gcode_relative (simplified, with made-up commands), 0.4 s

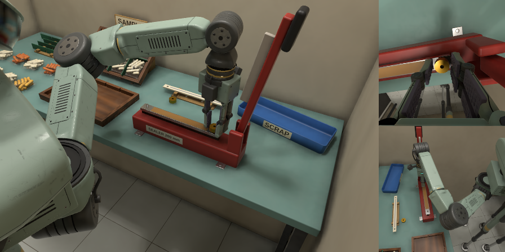R 622 -15 93, 0 0 -100, 13 -99 0, 32. Base. Camera 157 -396 577, 54 55 -64, 73 -68 3

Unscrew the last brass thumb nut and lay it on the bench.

G91 G1 X0.0 Y0.0 Z-0.3 A0.0 B0.0 C-28.1 S18.9
